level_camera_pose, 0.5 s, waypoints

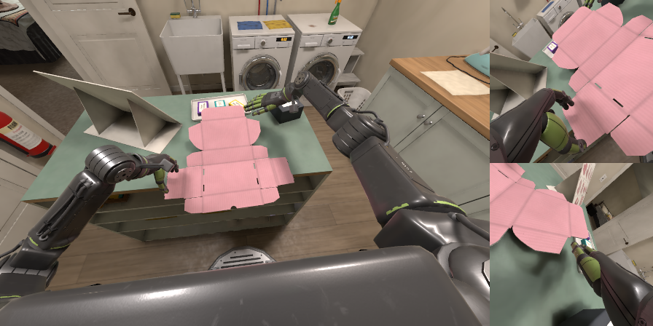R 102 496 608, -4 98 19, -96 -9 25, 30, tips 55 104 74, 27 144 97, 4 153 102, -18 144 98, -40 122 85. L -256 489 274, 3 99 -12, -2 -12 -99, 70, tips 15 -4 125, 24 -89 125, 6 -90 125, -10 -40 66, -21 -39 59. Base. Head -6 55. Camera 1403, 0 82 57, 100 0 0
R526624402496598519404491525030t500500500i500500500m500500500r500500500l500500500 L436622318503599488498488401070t500500500i500500500m500500500r500500500l500500500 B500500500 E500500

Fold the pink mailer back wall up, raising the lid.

R526624402496598519404491526096t499392541i495488509m500480507r505490505l507500501 L436622318503599488498488401071m500499501r500500499
